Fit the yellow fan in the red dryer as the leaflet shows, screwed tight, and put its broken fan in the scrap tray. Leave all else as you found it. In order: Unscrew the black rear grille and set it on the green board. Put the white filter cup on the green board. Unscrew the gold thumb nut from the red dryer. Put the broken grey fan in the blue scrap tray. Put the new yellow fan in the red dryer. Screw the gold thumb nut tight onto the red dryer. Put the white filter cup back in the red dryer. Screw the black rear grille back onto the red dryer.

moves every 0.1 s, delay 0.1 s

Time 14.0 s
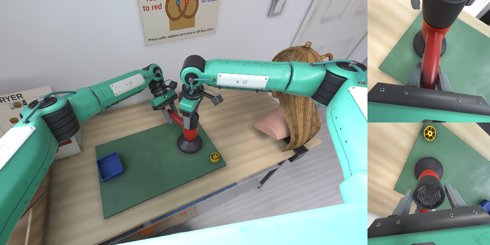C549 R508625360500600500449500414070e598566337 L491642376541582460431499427031e418580320 E491549

R499499499500554500500
R500500498500555500500
R500499498500555499500
R499499499500547499480
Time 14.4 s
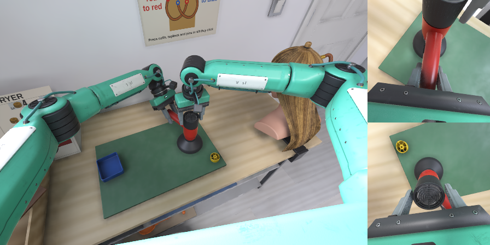C549 R508625360500600500402500479070e598567337 L491643376541582460431499427031e418580320 E491549

R499499499500509500500
R500499499500468500500
R500499499500449500500e499495501
R500499499500445501500
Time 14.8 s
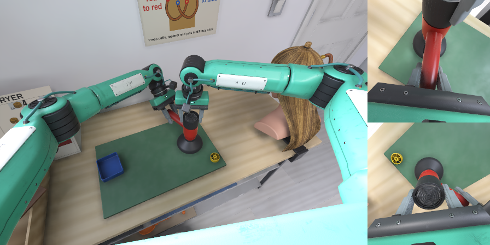C549 R508625360500600500400500495060e598567337 L491643376541582460431499427031e418580320 E491549

R500499499500445501500
R500499499500445501500
R500499499500446501500
R500499499500445501500e501496500
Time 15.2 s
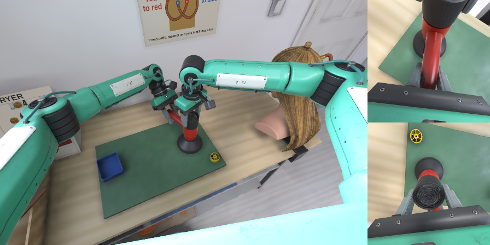C549 R508625360501600500436501423060e598566337 L491643376541582460431499427031e418580320 E491549

R500499499499446501500
R499499498499445501500
R499499498499445501500
R500499498499445501500
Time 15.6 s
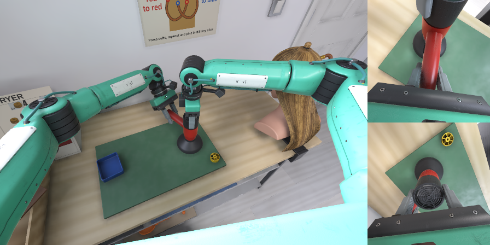C549 R508625360501600501513501401060e598564337 L491643376541582460431499427031e418580320 E491549

R500499498499445501500
R500499498499445500500e498497501
R500499498499445500500
R500499498499445500500
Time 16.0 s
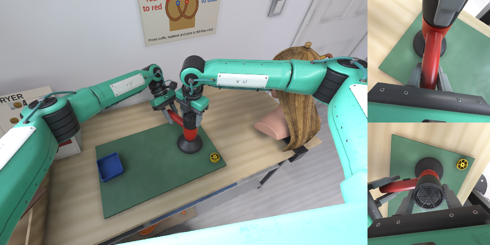C549 R508625360500600501582501442060e598563337 L491643376541582460431499427031e418580320 E491549

R500499498499446500500
R500499498499445500500
R500499498499445500500e498497501
R500499498499445499500
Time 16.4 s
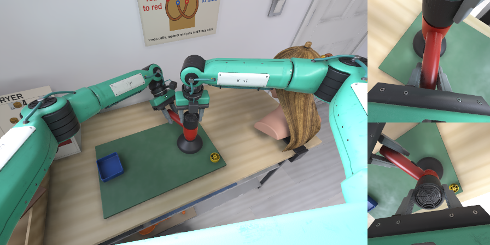C549 R508625360500600501598500521060e598562337 L491643376541582460431499427031e418580320 E491549

R500499498499445499500
R500499499499449500500
R500497499500468500500
R500496499500489500500
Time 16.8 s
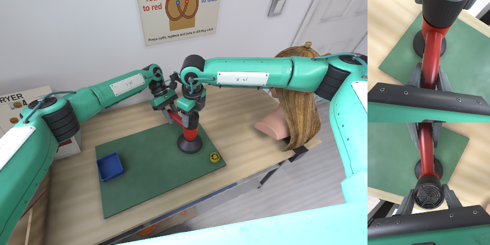C549 R508624360500600500553500585060e598561337 L491643376541582460431499427031e418580320 E491549

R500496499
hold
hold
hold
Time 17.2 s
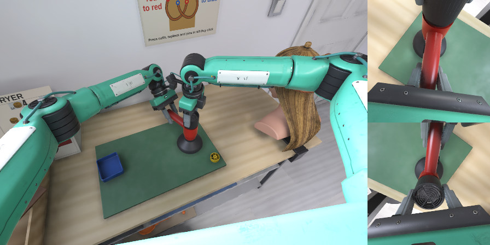C549 R508623360500600500544500590060e598561337 L491643376541582460431499427031e418580320 E491549

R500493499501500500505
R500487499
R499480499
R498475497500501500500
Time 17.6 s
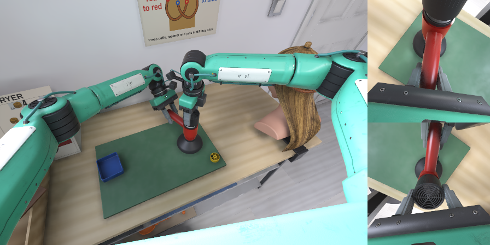C549 R508620360500600501544500590061e598559337 L491643376541582460431499427031e418580320 E491549

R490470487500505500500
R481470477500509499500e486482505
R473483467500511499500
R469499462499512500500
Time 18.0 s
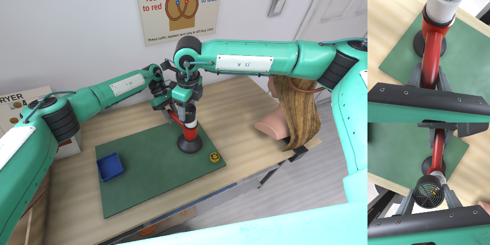C549 R502608354500600501552499585060e595553338 L491643376541582460431499427031e418580320 E491549

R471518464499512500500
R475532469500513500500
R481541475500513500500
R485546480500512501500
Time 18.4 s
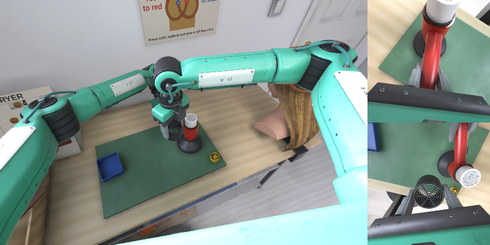C549 R491618339501600500568499574060e584556342 L491643376541582460431499427031e418580320 E491549

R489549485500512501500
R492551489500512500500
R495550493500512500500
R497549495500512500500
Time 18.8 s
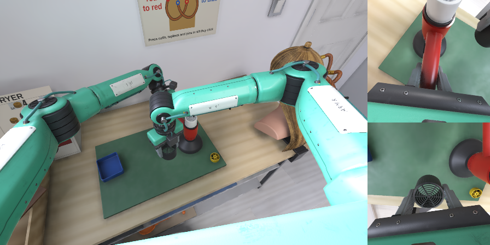C549 R486640334501600500580500560060e577568342 L491643376541582460431499427031e418580320 E491549

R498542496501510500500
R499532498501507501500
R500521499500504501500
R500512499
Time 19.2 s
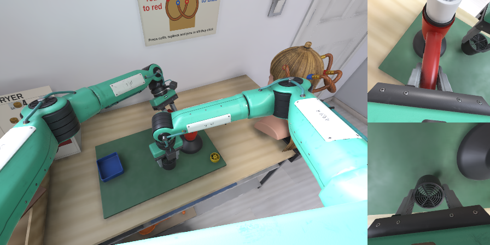C549 R486657333500600500587500549060e575580341 L491643376541582460431499427031e418580320 E491549

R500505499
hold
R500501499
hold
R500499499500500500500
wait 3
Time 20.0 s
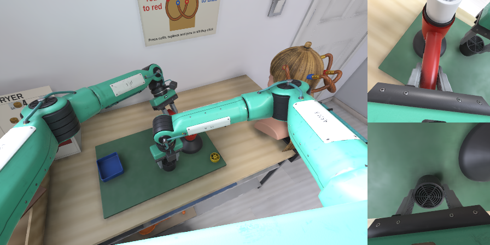C549 R486659333500600500587500548060e575581340 L491643376541582460431499427031e418580320 E491549

R500499499500500500518
R500500499
hold
R500500499
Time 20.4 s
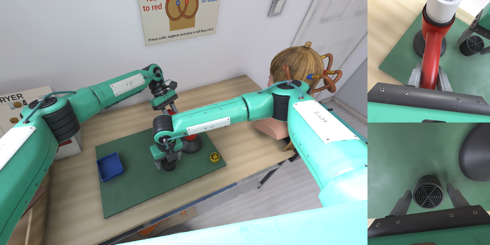C549 R486659333500600500587500548078e575581340 L491643376541582460431499427031e418580320 E491549

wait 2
R500498499
R500487499
R501472499
R502461501
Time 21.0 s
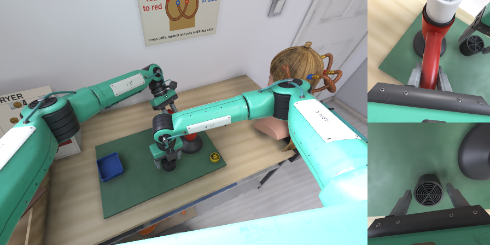C549 R486656333500600500587500549078e575581340 L491643376541582460431499427031e418580320 E491549

R503456503
R506453508
R511453513500502499486
R513461515500515499500
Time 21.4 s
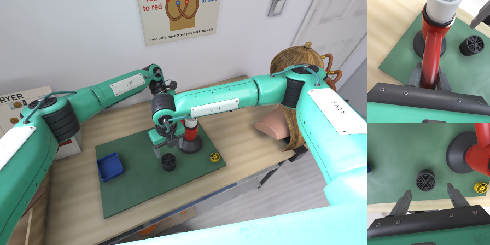C549 R488637336500600500588500548078e579571342 L491643376541582460431499427031e418580320 E491549

R513470514500532500500
R513476514500544500500
R512480515500548500500
R513483516500550499500
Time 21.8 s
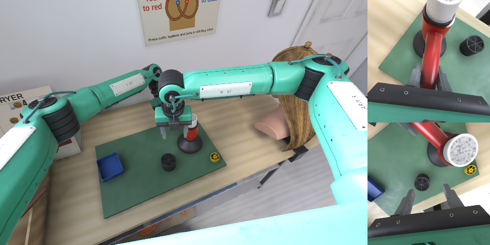C549 R494624342500600500600500500064e585564341 L491643376541582460431499427031e418580320 E491549

R514484516500551499500
R515486517500551500500e514493496
R515488518500551500500e513493496 Le504502500
R516491519500551500500
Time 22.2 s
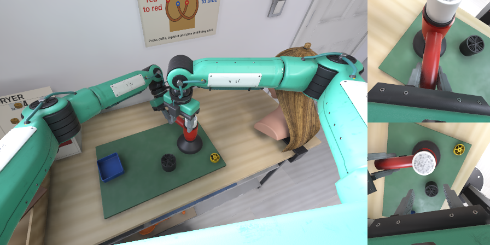C549 R500619350500600500572500430064e591563339 L491644376541582461431499427031e418581320 E491549

R517495519500551500500
R515501517501551499500
R513511514501549499500
R507518508500533500500
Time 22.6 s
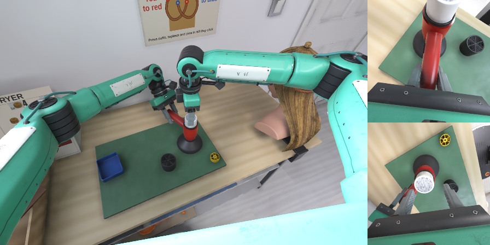C549 R507617358500600500503500400064e597560338 L491643376541582460431499427031e418581320 E491549

R503523503500514500500
R500517499
R499507498
hold
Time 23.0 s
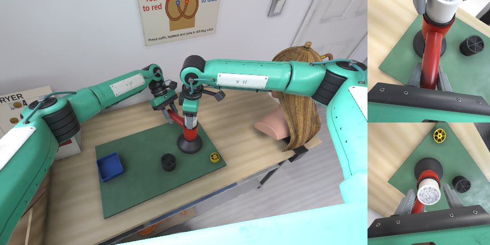C549 R508625360500600500482500402064e598565337 L491643376541582460431499427031e418581320 E491549

hold
R499499500500500500493
R499500500500500500478
hold
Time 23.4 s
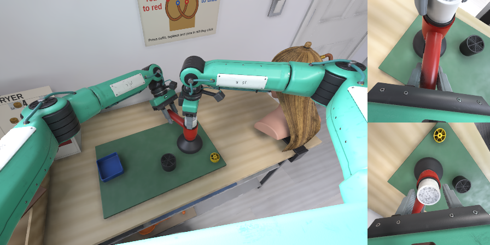C549 R508625360500600500482500402050e598565337 L491643376541582460431499427031e418581320 E491549

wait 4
R499499499
R499494499
R500487499
R500479499
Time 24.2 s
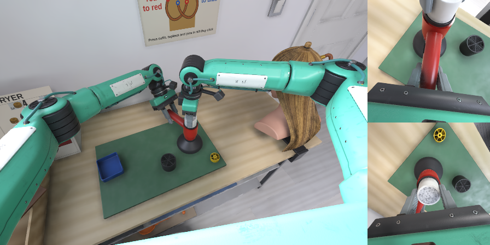C549 R508624360500600500482500402047e597565337 L491643376541582460431499427031e418581320 E491549

R500473497
R501468488500503500500e503482500 Le504500501
R503468477500506500500
R505484464500508500500
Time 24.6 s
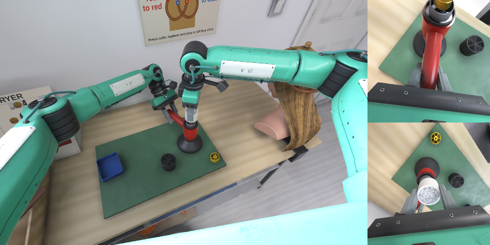C549 R508612357500600500479500402047e599559337 L491642376541582460431499427031e418580320 E491549

R506504457500508500500
R506523458500508500500
R504534463499508500500
R503540470499508500500
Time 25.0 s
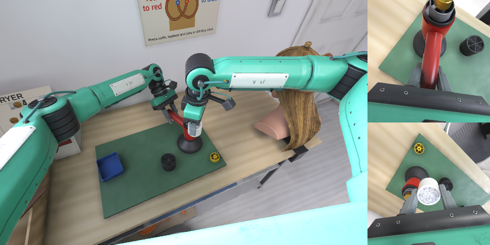C549 R511616340500600501467501406047e603559335 L491642376541582460431499427031e418580320 E491549

R503544476500508500500
R502546481500508500500
R501547485500508500500
R501547489500508500500e497526496
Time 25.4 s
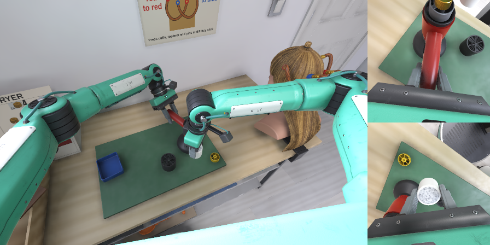C549 R512636331500600500456500410047e604570334 L491642376541582460431499427031e418580320 E491549

R500545493500507500500e497524496
R500539495500506500500e497521496
R500530497501505500500e497516497
R500519499501503500500
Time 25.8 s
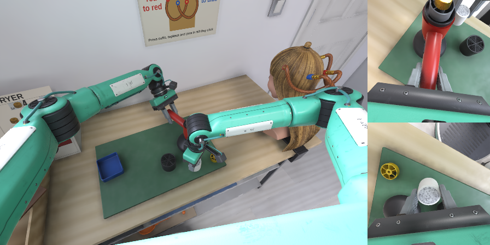C549 R512655328500600500447500415047e603581332 L491643376541582460431499427031e418580320 E491549

R500511499
R500504499
hold
hold
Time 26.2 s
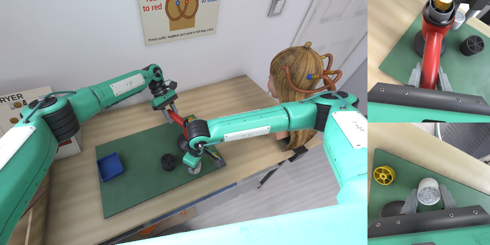C549 R512659328500600500446500416047e602584331 L491643376541582460431499427031e418580320 E491549

R500499499500500500517
hold
hold
R499499499
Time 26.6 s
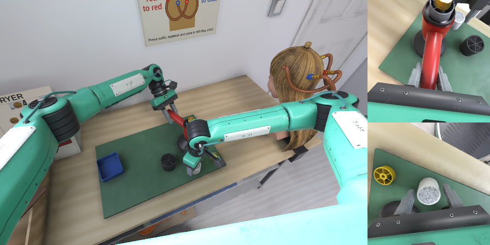C549 R512659328500600500446500416064e603584331 L491643376541582460431499427031e418580320 E491549

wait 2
R500492499
R500481499
R500469500
R499458502
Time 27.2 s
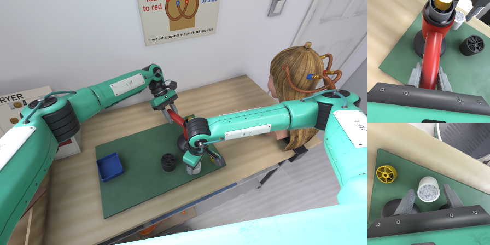C549 R512656328500600500446500416064e603582332 L491643376541582460431499427031e418580320 E491549

R499452506
R498450512
R497455515500512500475e498475505
R497466516500532500500e496481504
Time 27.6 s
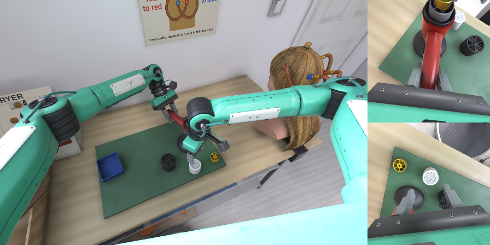C549 R512636332500600500446500416064e604573333 L491643376541582460431499427031e418580320 E491549

R497474516500547499500e497491503
R497479516500553499500e497497502
R497482517500554500500e496496502
R497484519500554500500e495494503
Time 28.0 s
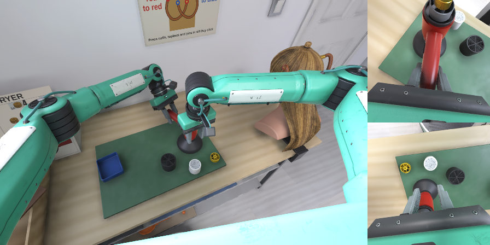C549 R511624339500600500407500464039e603567335 L491643376541582460431499427031e418580320 E491549

R497486521500554500500
R496488523500554500500
R496492523500554499500
R496496523500554499500
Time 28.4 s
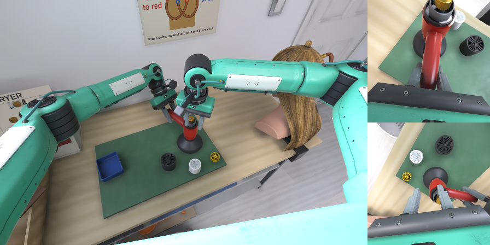C549 R509617348499600500410499543039e601564336 L491642376541582460431499427031e418580320 E491549

R496502523500555500500
R497510520500555500500
R498515514501544499500
R499515506501524499500
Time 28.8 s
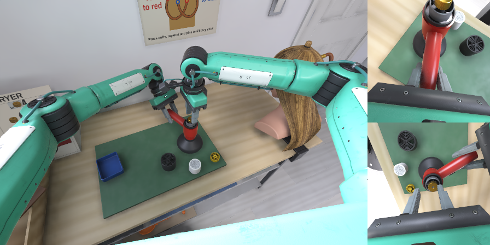C549 R508618358500600499470500596039e598567337 L491642376541582460431499427031e418580320 E491549

R499511500500509500500
R500505499
hold
hold
